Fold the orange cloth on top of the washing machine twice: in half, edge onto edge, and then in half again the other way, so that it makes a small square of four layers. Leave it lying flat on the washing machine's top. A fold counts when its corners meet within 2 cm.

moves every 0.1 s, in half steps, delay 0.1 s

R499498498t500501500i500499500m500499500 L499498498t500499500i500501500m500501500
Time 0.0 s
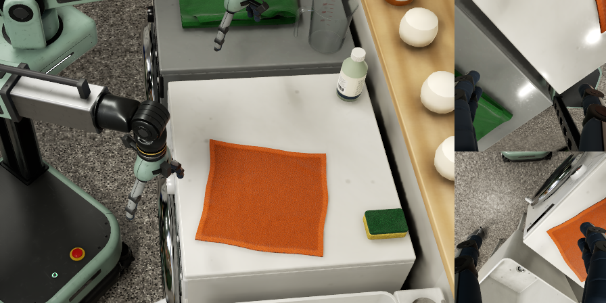C553 R479845479500600500563500578126t500425646i512574647m488574647e456788488 L525844605500600500437500422126t500575645i512426647m488426647e501788603

R504498498500504500500t500512500i500488500m500488500 L498498492500504500500t500488500i500512500m500512500
R509500500500510500500 L495498480500510500500i500512500m500512500
R518502500499520498500t500510499i500490499m500490499 L492500460499520498500t500490500i500511500m500511500
R527506500501530497500t500507499i500490499m500490499 L487504440499530498500t500493500i500511500m500511500
R536510501501538497500t500506500i500489500m500489500 L485510423501538497500t500494500i500511500m500511500
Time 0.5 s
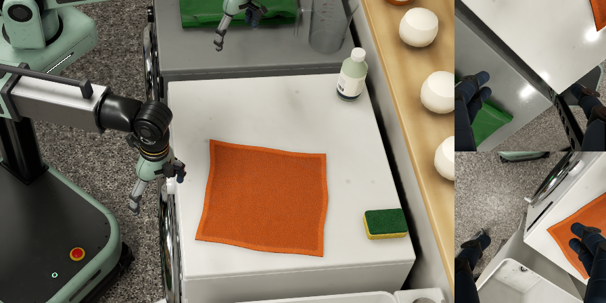C553 R481845479500600500568500573105t500438646i512560647m488560647e458788488 L525845601500600500432500427106t500562646i512440647m488440647e500788601

R540514501501542497500t500506500i500488500m500488500 L484516415501542497500t500494500i500511500m500511500
R541520503501544497500t500506500i500488500m500488500 L482520411501544497500t500494500i500511500m500511500
R541524503501544497500t500507500i500495500m500495500 L482526411499546498500t500493500i500509500m500509500
R541530503501546497500t500508500i500495500m500495500 L482530411499546498500t500492500i500504500m500504500
R542534500501546497500t500509500 L482534411501546497500t500491500i500503500m500503500
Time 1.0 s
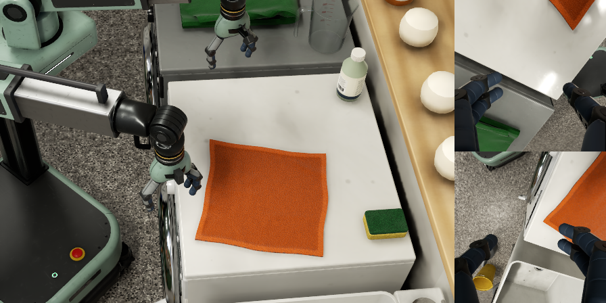C553 R490849480502600500587499549081t500448646i512545647m488545647e464791488 L521849584502600500413502451080t500552646i512456647m488456647e496791587

R542538500500546496500t500498500i500498500m500498500 L484538410501546497500t500501500i500501500m500501500
R542540500500544496500t500505500i500492500m500492500 L481542409501546497500t500496499i500507499m500507499
R541544503501544497500t500503500i500499500m500499500 L481544409501546497500i500501500m500501500
R541546503501546497500t500505500 L482546411501544497500
R541546503503544496500t500503500i500499500m500499500 L483548413501544497500t500496500i500502500m500502500
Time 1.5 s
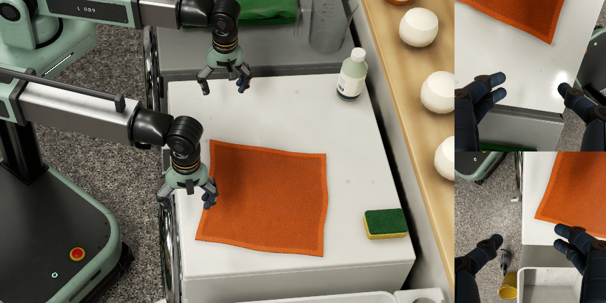C553 R499858480503600500598497518068t500455646i512540647m488540647e472797488 L518858565504600500402504483069t500545645i512459647m488459647e492798572

R540546501503542496500i500501500m500501500 L484546417501542497500t500498500i500499500m500499500
R534538502503536496500 L485540427499538498500
R525530501501528497500 L488530443499528498500
R516518501499518498500 L492520464499518498500
hold
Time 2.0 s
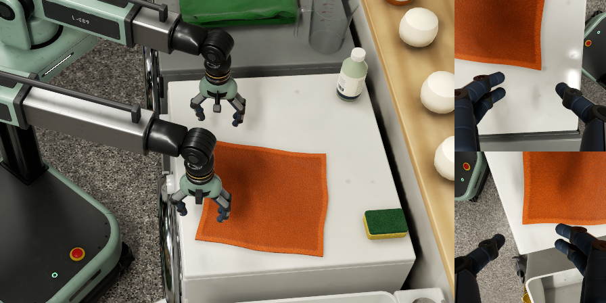C553 R506867480505600500599495491067t500457646i512541647m488541647e479805488 L515867549505600500401505509068t500543645i512458647m488458647e489805560

R502502499 L497502493500504500500
hold
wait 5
L498496501
hold
hold
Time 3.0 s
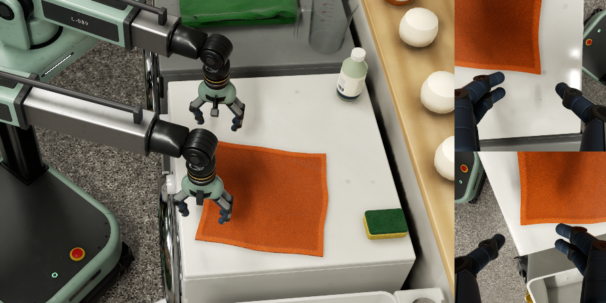C553 R507867480505600499599495488067t500457646i512542647m488542647e480806488 L515867548506600499401506512068t500543645i512458647m488458647e488806558

hold
R497508504t500507500i500493500m500493500 L498510496t500493500i500507500m500507500
R496522506t500512500i500488500m500488500 L495522494t500488500i500512500m500512500
R495542513t500512500i500488500m500488500 L492544488t500488500i500512500m500512500
R496560515t500503500i500498500m500498500 L491558486t500497500i500502500m500502500
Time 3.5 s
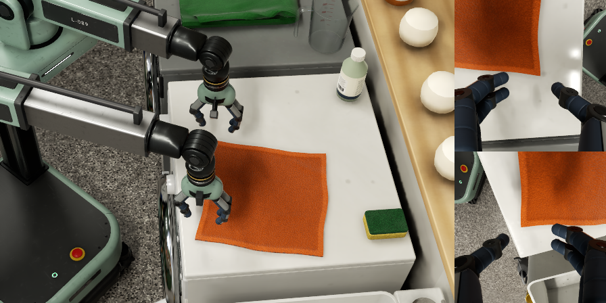C553 R507870481505600499599495488052t500465646i512534647m488534647e479807489 L514870548505600500401505512052t500535645i512466647m488466647e488807558

R496570515t500511497i500492498m500492498 L491572486t500489498i500508498m500508498
R495574513t500504499i500497499m500497499 L493574490t500496499i500503499m500503499
R495566509t500512497i500490498m500490498 L494566492t500488497i500510498m500510498
R496554506t500502500i500499500m500499500 L496552495t500498500i500502500m500502500
R499540503t500508498i500494499m500494499 L496538497t500491498i500507499m500507499
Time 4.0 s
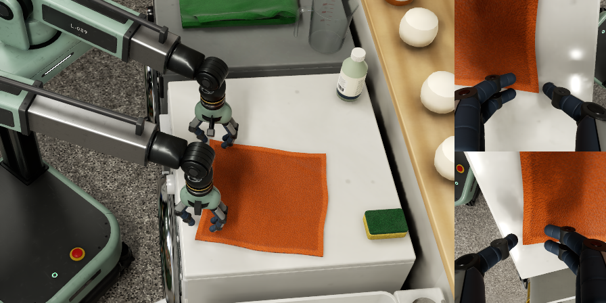C553 R506884484505600499599495488031t500477644i512525645m488525645e479819491 L513884545505600500401505512031t500523643i512475645m488475645e487819556

R499528503t500494502i500503502m500503502 L497528499t500505502i500497501m500497501
R500516500t500494502 L497518499t500506502
Ri500503501m500503501
Lm500498501
Ri500501500m500501500 L500500500t500503501i500499501
Li500499501
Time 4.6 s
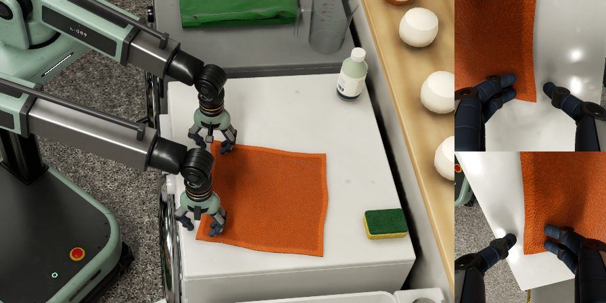C553 R506889484505600499599495488036t500473645i512526646m488526646e479824492 L513889545506600499401506512036t500526645i512473647m488473646e487823556

hold
Rt500504500i500496500m500496500 Lt500496500i500505500m500505500
R502502499501500497500 L502502499
Rt500505500i500495500m500495500 L502502499499500498500i500505500m500505500
Rt500505500i500495500m500495500 Lt500496500i500505500m500505500
R500502500499500498500i500495500 L502502499500500496500t500496500i500505500m500505500
R500502500498500496500t500505500i500495500m500495500 Lt500496500i500505500m500505500
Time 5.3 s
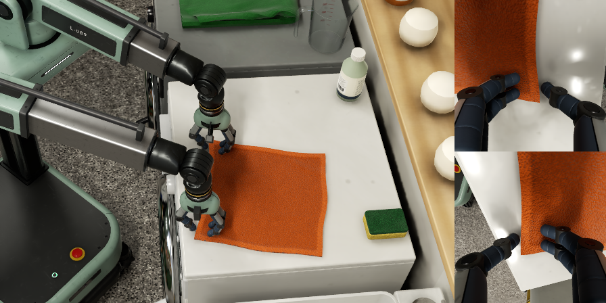C553 R506889484507600499599493488026t500478645i512521646m488521646e478825491 L513889545506600499401506512026t500522645i512479647m488479646e486823556

R500502500500500496500t500504500i500495500m500495500 L500502500500500496500t500496500i500505500m500505500
R500502500500500496500t500504500i500495500 L500502500500500496500t500496500i500505500m500505500
R500502500500500496500t500504500i500495500m500495500 Lt500496500i500505500m500505500
Rt500504500i500495500m500495500 L500502500498500496500t500496500i500505500m500505500
Rt500504500i500495500m500495500 Lt500496500i500505500m500505500
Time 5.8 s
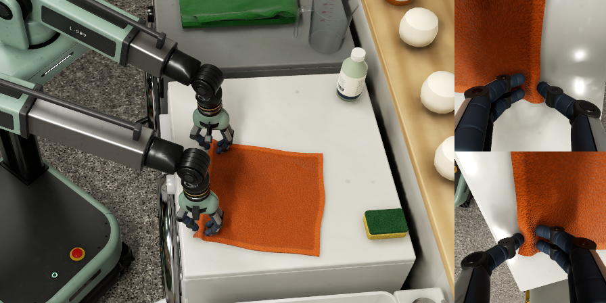C553 R506889484509600499599491488014t500484645i512514647m488515646e477825492 L513889545509600499401509512014t500517645i512486647m488486647e485823556

R499502498499500498500t500504500i500495500m500495500 Lt500496500i500505500m500505500
Rt500504500i500495500m500495500 Lt500502500i500505500m500505500
Rt500504500i500495500m500495500 Li500505500m500505500
Rt500505500i500494500m500495500 Li500506500m500506500
Rt500505500i500493500m500494500 Li500506500m500506500
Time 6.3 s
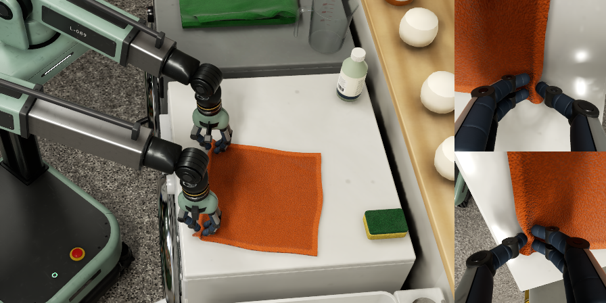C553 R506889484510599499599489488004t500488646i512509647m488509647e476825492 L513889545510599498401510512008t500516645i512492647m488492647e484823556

Rt500506500i500493499m500494500 Li500506500m500506500
Rt500507499i500497498m500493499 Lt500501500i500506499m500506499
Rt500506497i500493497m500494497 L500504500t500492497i500507496m500507496
Rt500516492i500485494m500487494 Lt500482493i500513493m500513493
Rt500524487i500478490m500480490 Lt500476489i500517490m500517490
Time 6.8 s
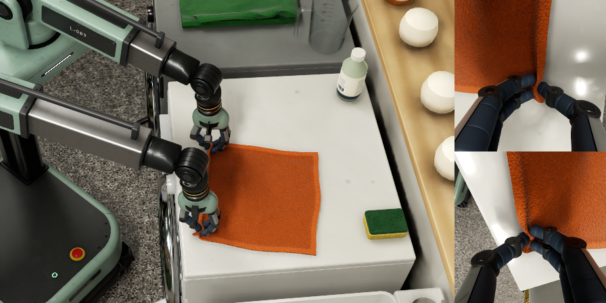C553 R506889484511599499599489488000t500490647i512507648m488507648e476824492 L513889545510599498401510512000t500516644i512499646m488498646e484823556

Rt500526485i500477489m500478489
R499502498i500478488 L498500501
R496490500 L496488502
R491474500500500500500 L492472502
R474450501 L475450503
R455430504501500497500 L456430505
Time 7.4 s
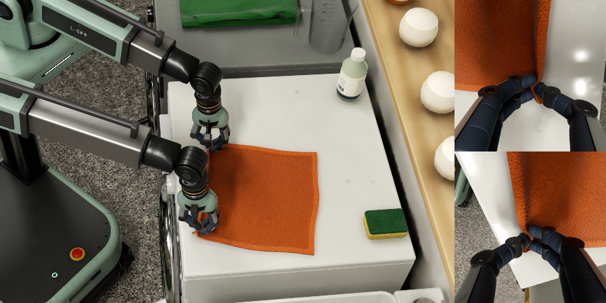C553 R506887484511599499599489488000t500491646i512505648m488505647e475823492 L512886545510599498401510512000t500513644i512499645m488498645e484822556

R435416507500500496500 L435416507501500502500
R422408508499500494500 L422408508503500505500
R422400508499500494500 L425400509503500510500
R436396506498500492500 L439396507502500514500
R476406500500500491500 L479406503502500508500
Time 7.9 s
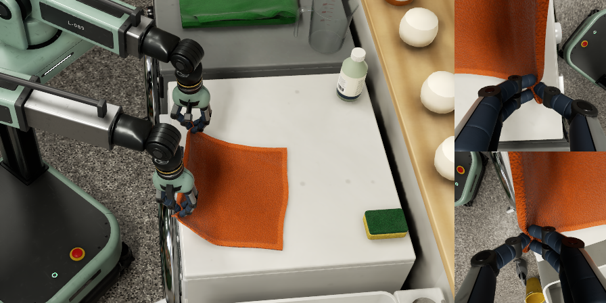C553 R492868486514599498598485488000t500491646i512505648m488505647e461809494 L499868547507600499401507512000t500513644i512500645m488498645e473809558

R518424496499500489500 L519422498500500500500
R541450494500500491500 L542450495
R544472495499500494500 L544472495
R530488497 L530488497
hold
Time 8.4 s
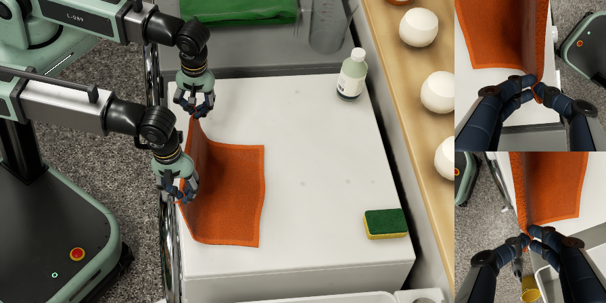C553 R496856485520598498597479488000t500492646i512505648m488505647e459798494 L502856546506600499401506512000t500513644i512500645m488498645e476797558

hold
hold
hold
hold
hold
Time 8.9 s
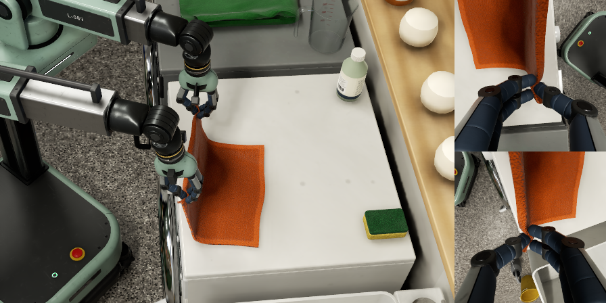C553 R497856485521598498597479489000t500492646i512505648m488505647e460797494 L504855546506600499401506512000t500513644i512500645m488498645e477797557

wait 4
R512506497499500498500 L513508498501498502500
R528518493500498496500 L525518497
R549536492498498492500 L545536492499498503500
R566554489499498489500 L559552489500498504500
R580570486498496487500 L576568488500496504500
R589580486498496486500 L585580488500496504500
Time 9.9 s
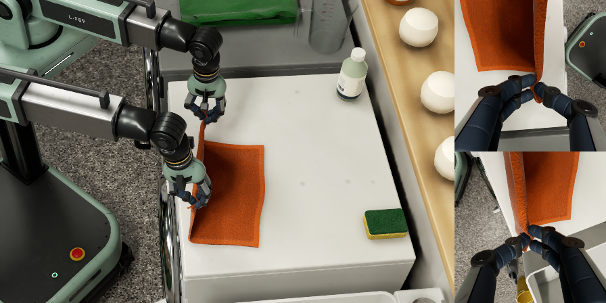C553 R504861484524597498596476489000t500492646i512505648m488505647e465802493 L510861545504600499401504511000t500513644i512500645m488498645e484801556

R595582486498496486500 L591584486500496504500
R595580486498496487500 L589580486500496504500
R586570485499496489500 L580568486
R572558488499498489500 L567558488501498502500
R553544490 L549544492
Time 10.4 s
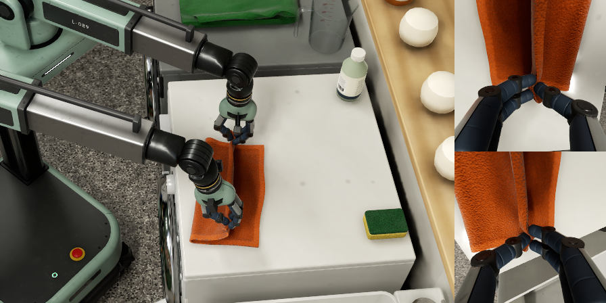C553 R523877481533595497594467493000t500492646i512505648m488505647e479817490 L528877542500600500400500508000t500513644i512500645m488498645e504814552

R537534493 L533534495
R521520497 L519520498
hold
hold
hold
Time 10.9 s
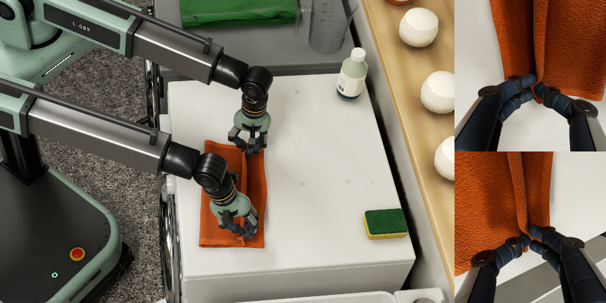C553 R531885480536593497593464493000t500492646i512505648m488506647e486824489 L535885541500600500400500508000t500513644i512500645m488498645e512820550

R491486500 L491484500
R485472501 L483472501
R484462499500500496500 L479462501
R491464500499500494500 L479464501
R504488498499500494500 L493488499
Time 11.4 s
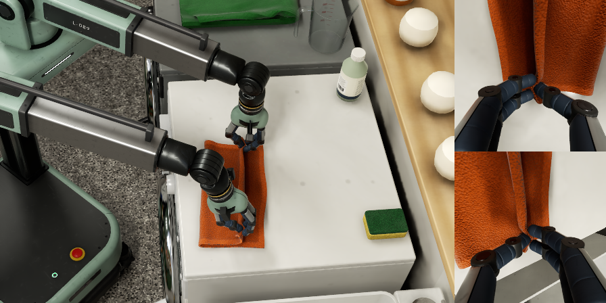C553 R529880480537593497593463493000t500492646i512505648m488506647e484822489 L533880541500600500400500508000t500513644i512500645m488498645e510818551

R516514497 L506512499
R521530497 L517528499
R521532499 L520532499
R513520498 L513522498
R506510499
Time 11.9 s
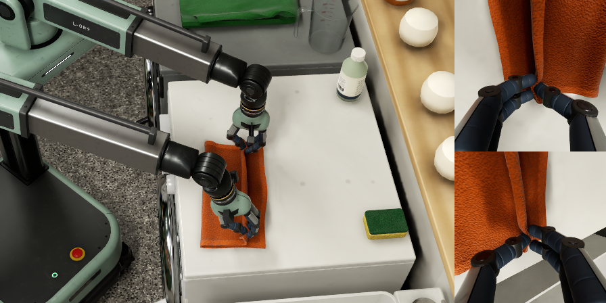C553 R533884480538592497592461493000t500492646i512505648m488506647e485824489 L535884541500600500400500508000t500513644i512500645m488498645e511819550

hold
hold
hold
R504496498501500497500m500480490 L504498500i500515492m500516492
R506494499500500496500t500514492i500489494m500490494 L509498500t500489494i500504496m500505496
R510492497499500494500t500492498i500510498m500511498 L513498500t500506500i500484501m500485501
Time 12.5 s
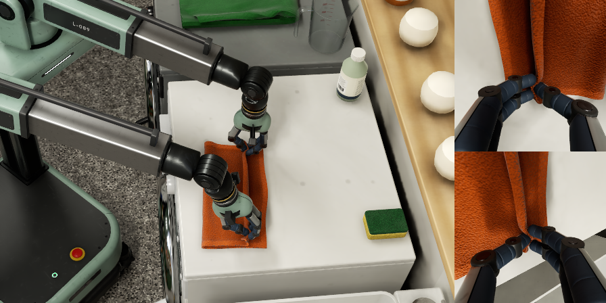C553 R534885480539592497592461493000t500492646i512505648m488506647e486825489 L535885541500600500400500508000t500513644i512500645m488498645e512820550

R511492499499500494500t500479500i500520499m500521499 L513498500t500518502i500475502m500478501
R513492498498500492500t500474500i500521499m500522500 L513498498t500522503i500476502m500471502
R511492499498500492500t500481501i500521501m500520501 L513498498t500515502i500479501m500480501
R511492499498500492500t500492500i500512500m500511500 L513498498t500506500i500488500
R511494499501500493500i500506500m500505500 L513498498i500494500
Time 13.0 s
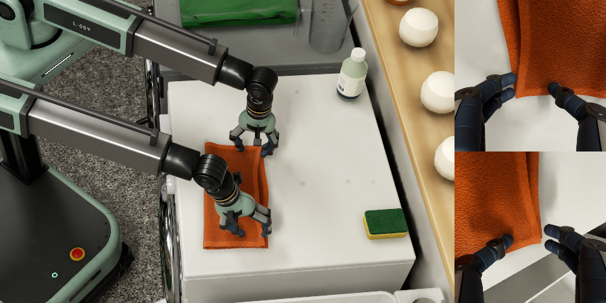C553 R536883479544590496590456493045t500467645i512529647m488529646e486825489 L538885541500600500400500508045t500533646i512471647m488470647e515821550

R511494499501500493500 L513496498
R513492498499500494500 L514494498
R515478499498500492500 L517478499
R517460499498500492500 L521458499500496500500
R513432498 L518428500498486501500
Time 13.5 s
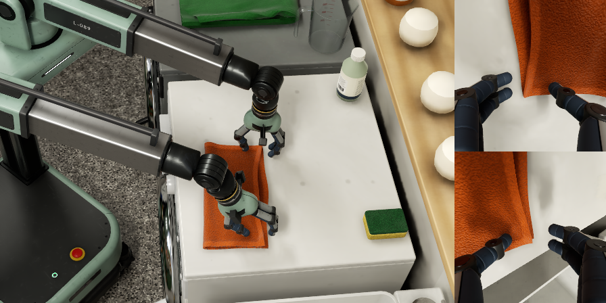C553 R539881479548588496587452493048t500467645i512532646m488532646e486825489 L542883541500600500400500508048t500533645i512468647m488468647e518820549

R504406498500500500500 L512406501498476501500
R481390498501500511500 L501408502497464499500
R459386497502500519500 L493424503497458499500
R434396496502500523500 L487448504498452501500
R415408494503500525500 L485462505498452501500
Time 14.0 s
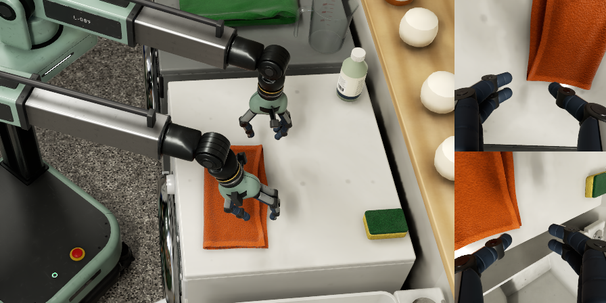C553 R537862479544590496590456493048t500467645i512532646m488532646e486809489 L543867541500600498401500486048t500533645i512468647m488468647e520807550

R398424495501500526500 L485472505498450501500
R388438494501500526500 L484478508496450502500
R382452494501500526500 L484484508496450502500
R379462493503500525500 L484490508496452502500
R376474495503500525500 L486492507496452502500
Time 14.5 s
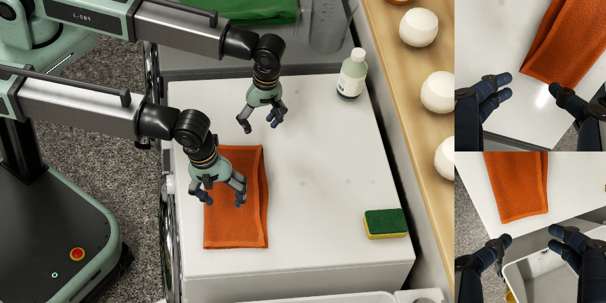C553 R514848478527596497596473493048t500467645i512532646m488532646e475792488 L540862542500600496412498452048t500533645i512468647m488468647e517802553

R375480493503500525500 L486494507497450504500
R372488492503500525500 L486496507497450504500
R375492493502500523500 L486498507499450503500
R379498493502500523500 L486500507499452503500
R391502494501500521500 L486500507497452504500
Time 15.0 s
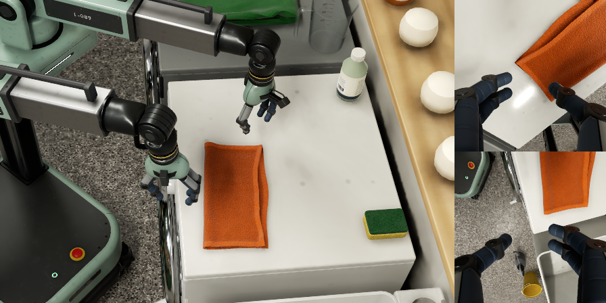C553 R488844477511599499599489492048t500467645i512532646m488532646e460788486 L537861544500600494435496424048t500533645i512468647m488468647e514801555

R412502496501500517500 L486502509497452504500
R431502495500500513500 L486504509497450504500
R456500497 L488506508497450504500
L487506506497452504500
L487506506497456504500
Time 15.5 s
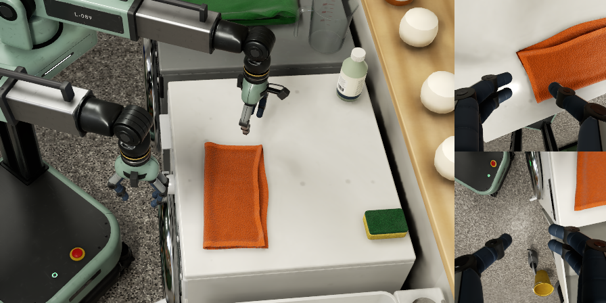C553 R472845476501600500600499492048t500467645i512532646m488532646e449788486 L535862546500600492466493406048t500533645i512468647m488468647e511802558

L488506508497458504500
L490506507499464503500
L492504506499470503500
hold
hold
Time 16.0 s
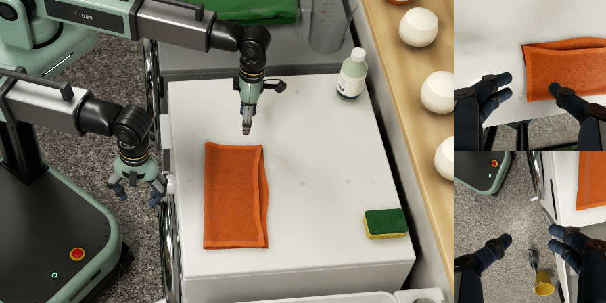C553 R471845476500600500600500492048t500467645i512532646m488532646e448788486 L532864547500600491493491401048t500533645i512468647m488468647e509803560

L498498501500496500500
hold
hold
hold
L491516495
L482538491500498500500
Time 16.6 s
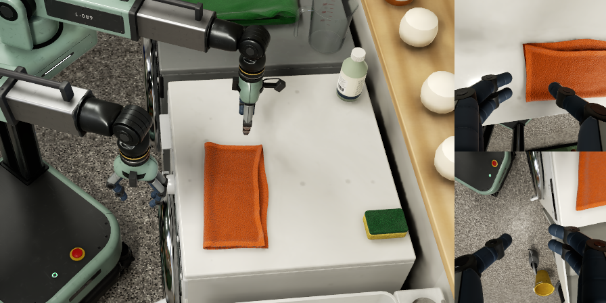C553 R471845476500600500600500492048t500467645i512532646m488532646e448788486 L532864547500600491496491401048t500533645i512468647m488468647e509803560

L471570485500494500500
L465592483500492500500
L468598484500492500500
L476592487
L486570493
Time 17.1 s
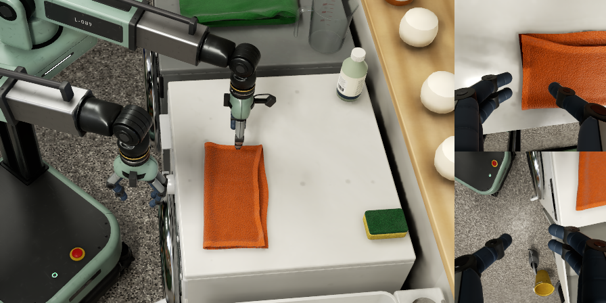C553 R471845476500600500600500492048t500467645i512532646m488532646e448788486 L527878544500600491499491400048t500533645i512468647m488468647e504815558

L492552497
L497528499
hold
hold
R500500500
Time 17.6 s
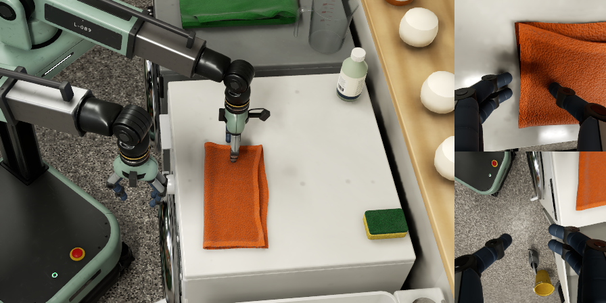C553 R471845476500600500600500492048t500467645i512532646m488532646e448788486 L525888544500600491500491400048t500533645i512468647m488468647e502824558

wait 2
L499502498t500495500i500505500m500505500
hold
Lt500495500i500505500m500505500
Lt500495500i500505500m500505500
L499500498498500501500t500495500i500505500m500505500
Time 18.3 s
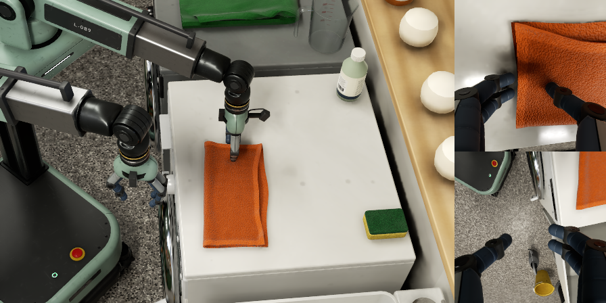C553 R471845476500600500600500492048t500467645i512532646m488532646e448788486 L525888544500600491500491400040t500529646i512472647m488472647e502824558

Lt500495500i500505500m500505500
L499500498497500499500t500495500i500505500m500505500
Lt500495500i500505500m500505500
L500498500t500495500i500505500m500505500
L500498500498500501500t500494500i500505500m500505500
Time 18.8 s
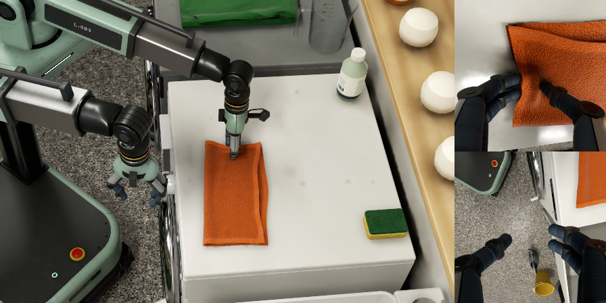C553 R471845476500600500600500492048t500467645i512532646m488532646e448788486 L525888543500599490500490401027t500523646i512479647m488479647e502824558

Lt500494500i500505500m500505500
Lt500494500i500505500m500505500
Lt500494500i500505500m500505500
Lt500494500i500506500m500505500
Lt500493499i500506500m500506500
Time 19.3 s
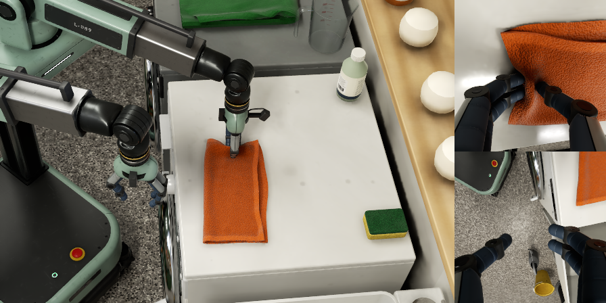C553 R471845476500600500600500492048t500467645i512532646m488532646e448788486 L525888543500599489500489401014t500516646i512486647m488485647e502824558

Lt500493499i500506500m500506500
Lt500498499i500506500m500506500
Li500506499m500506499
Li500507499m500507499
Li500507499m500507499
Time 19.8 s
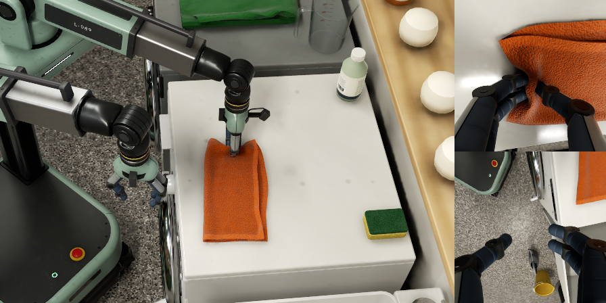C553 R471845476500600500600500492048t500467645i512532646m488532646e448788486 L525888543500599489500489401005t500514646i512492647m488492647e502824558

Li500507499
Lt500497499i500503499m500502499
Lt500487495i500509495m500508496
Lt500478490i500516491m500515492
L499492498t500473486i500520489m500520490
L500478496
